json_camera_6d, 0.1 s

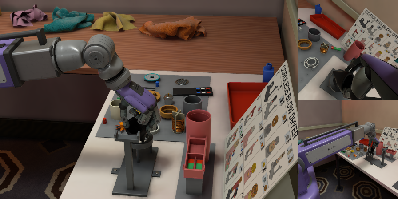R -25 63 1290, -10 82 56, 98 17 -8, 39, tips 5 16 121, 23 70 122, 6 72 122, -8 29 64, -17 30 56. Base. Camera 795, -4 -87 -49
{"arm": {"position": [-0.025, 0.063, 1.290], "rotation": [0.165, -0.542, 0.824, 0.982, 0.171, -0.084], "gripper": 0.039, "thumb": [0.005, 0.016, 0.121], "index": [0.023, 0.070, 0.122], "middle": [0.006, 0.072, 0.122], "ring": [-0.008, 0.029, 0.064], "little": [-0.017, 0.030, 0.056]}, "base": [0.000, 0.000, 0.000]}

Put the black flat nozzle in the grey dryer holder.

{"arm": {"position": [-0.025, 0.076, 1.302], "rotation": [0.166, -0.546, 0.821, 0.982, 0.169, -0.086], "gripper": 0.024, "thumb": [0.018, 0.045, 0.114], "index": [0.022, 0.060, 0.120], "middle": [0.005, 0.060, 0.118], "ring": [-0.008, 0.029, 0.063], "little": [-0.016, 0.031, 0.057]}, "base": [0.000, 0.000, 0.000]}
